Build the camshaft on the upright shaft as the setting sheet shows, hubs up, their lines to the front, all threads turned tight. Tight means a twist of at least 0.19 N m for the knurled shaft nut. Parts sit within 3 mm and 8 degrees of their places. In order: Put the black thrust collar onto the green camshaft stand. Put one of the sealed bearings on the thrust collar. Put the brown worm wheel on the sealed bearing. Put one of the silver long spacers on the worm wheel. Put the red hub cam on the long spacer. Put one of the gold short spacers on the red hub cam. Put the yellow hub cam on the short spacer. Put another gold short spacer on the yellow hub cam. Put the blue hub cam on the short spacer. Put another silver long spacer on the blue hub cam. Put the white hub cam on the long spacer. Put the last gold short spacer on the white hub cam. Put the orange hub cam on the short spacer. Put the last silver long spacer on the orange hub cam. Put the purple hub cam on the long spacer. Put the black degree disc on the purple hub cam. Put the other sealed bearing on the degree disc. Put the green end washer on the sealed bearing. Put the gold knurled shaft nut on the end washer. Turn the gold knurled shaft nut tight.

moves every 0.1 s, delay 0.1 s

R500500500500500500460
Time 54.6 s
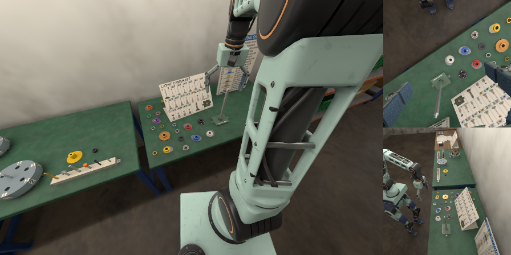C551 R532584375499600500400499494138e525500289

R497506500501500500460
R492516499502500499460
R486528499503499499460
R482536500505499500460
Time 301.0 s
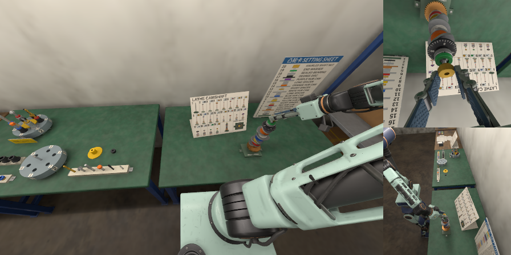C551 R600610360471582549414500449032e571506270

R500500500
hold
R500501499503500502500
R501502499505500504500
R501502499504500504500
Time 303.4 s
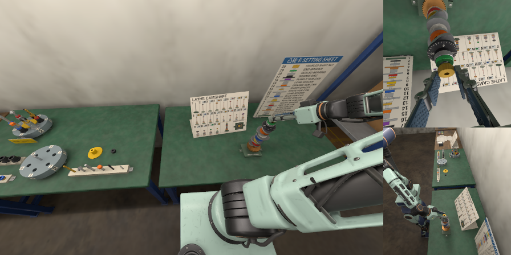C551 R600612360478578559406499467032e568505267

R498501500499519500500
R498501500499519500500
R497501500499518501500
R497501500500518501500
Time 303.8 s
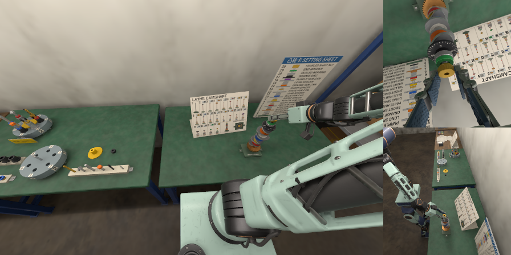C551 R600612360496578563400499495032e557500267

R496501500500519501500
R496501500499519501500
R496501501499519501500
R496500501499517501500
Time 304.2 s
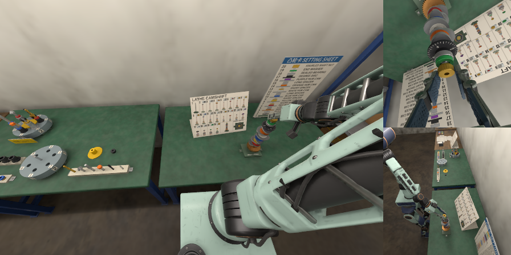C551 R600612359517578561404499528032e547498268

R496500501500510501500
R496500501500503501518
hold
hold
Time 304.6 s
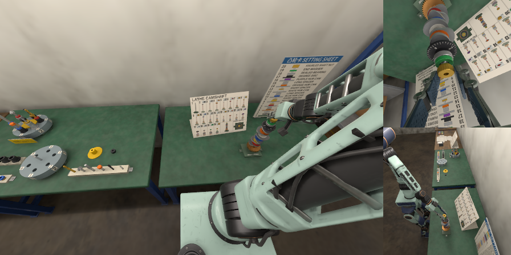C551 R598612360520578559406499533050e544497268

R500500500500500500500
hold
hold
R500499502497499501500
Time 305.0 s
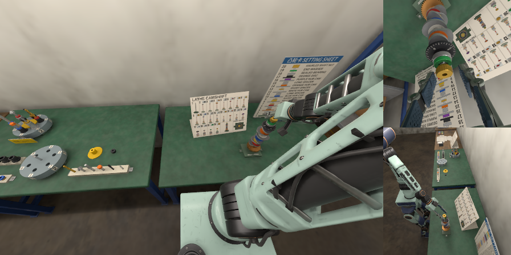C551 R598612360519579559406499533050e544497268

R501499502493500502500
R502500502491500503500
R502500501489500503500
R503500500486500504500
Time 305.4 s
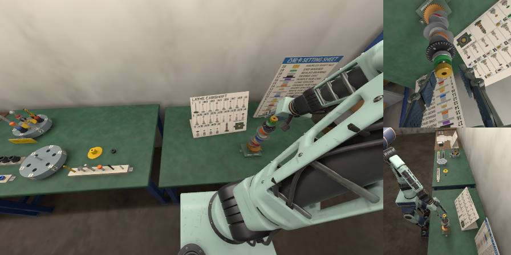C551 R599612360516586549405499532050e545498272

R502500500483501505500
R502501500482501506500
R502501500483501505500
R502501500483500505500
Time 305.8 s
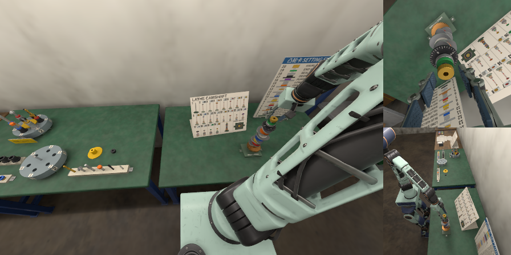C551 R600612360508597523406500533050e552500279

R501501502483500506500
R501502503483500506500
R501502502486495504496
R500501501492481502500
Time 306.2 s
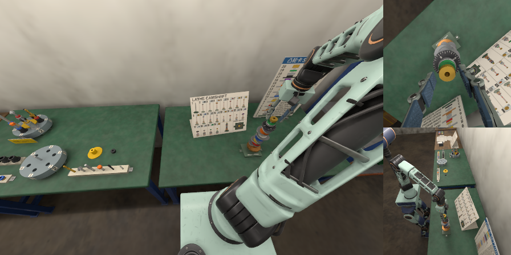C551 R600612361500600500404500527047e560506290

R499501501498467501500
R500500500500458500500
R500500500500453500500e509502493
R500500500500451500500
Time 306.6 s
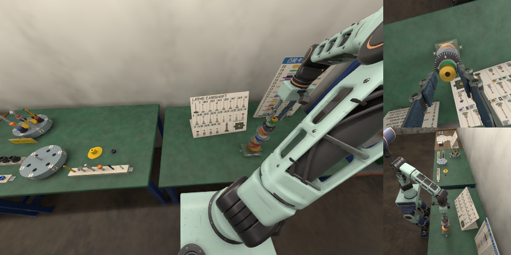C551 R600612361500600499407500463046e564508289

R501500500500451500500
R500500500500450500500
R500500500500450500500
R500500500500451501500
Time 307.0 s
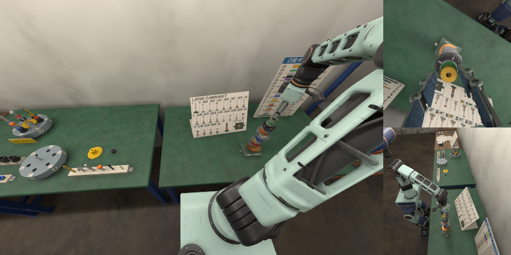C551 R600612361500600500448500414046e568509287

R500500500500453501500e513504493
R500500500500459500500
R500500500500468500500
R499500500500479500500
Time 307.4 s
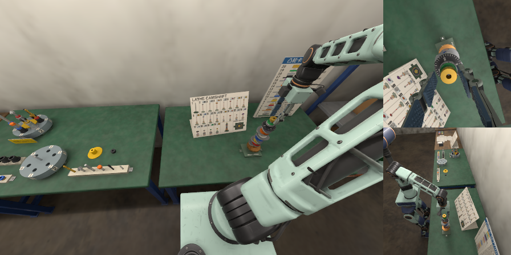C551 R600612361500600500507500400046e572510285

R500500501500488500500
R500500500500494500500
hold
hold
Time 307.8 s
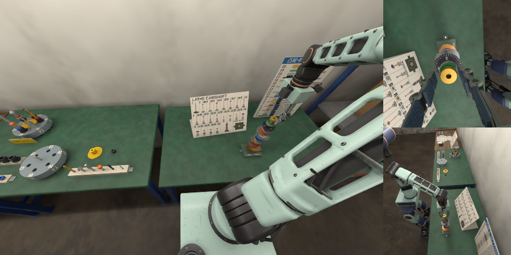C551 R600612361500600500519500402046e573510284

R497500499500501500497
R495501498500501500460
R496501499500500500460
R499500500500500500464
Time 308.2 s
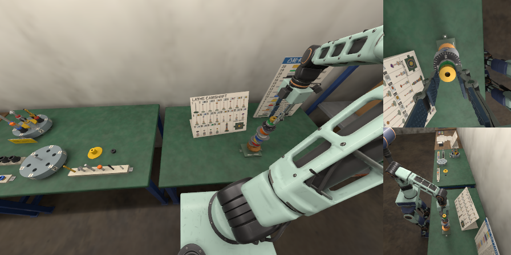C551 R599613361500600500518500402033e572510284

R499500501
hold
hold
R499500501501515500500
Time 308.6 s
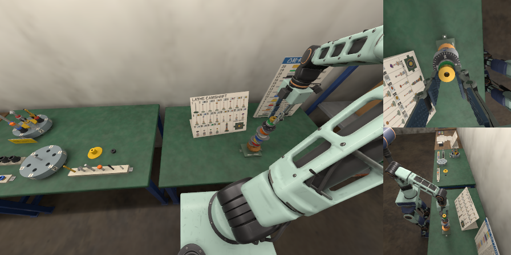C551 R599613361500600500516500401032e572510284

R499500501501532500500
R499500501500543500500
R499500500500549500500
R499500500501552500500
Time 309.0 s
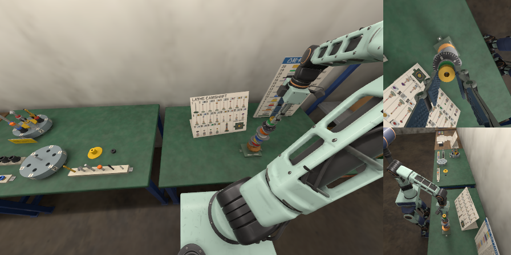C551 R599613361500600500461500408032e568508286

R499500499501553500500e492497504
R499500499500553500500
R498500498500552500500
R498500498500551500500
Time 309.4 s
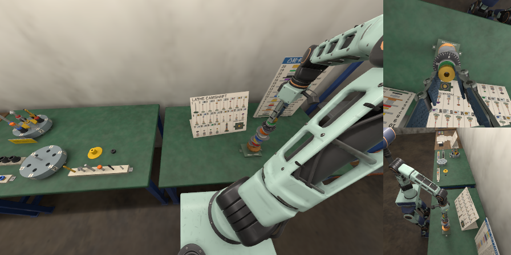C551 R599613361500600500404500471032e564507288

R497500498500552500500
R497500497500552500500
R496500497500552500500
R496500497500553500500
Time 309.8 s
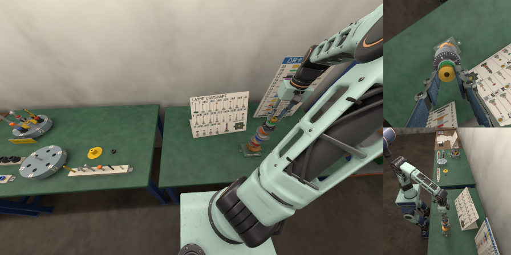C551 R599613361500600501412500547032e560507291

R495500498499552501500e494500503
R495500498499552501500e495500504
R494500498499552501500e494499504
R494500499500551501500
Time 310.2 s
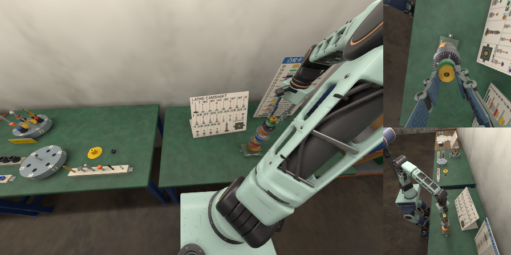C551 R600613361501600500471500596032e557506292

R494500499500551501500
R493500500500552501500
R493500500500553501500
R493500500501552501500
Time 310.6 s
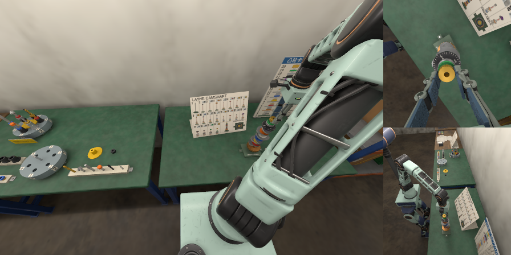C551 R600613361501600500538500592032e554506295

R494500501501552501500
R494500501501552501500
R494500502501552501500
R494500502501551501500e496500502
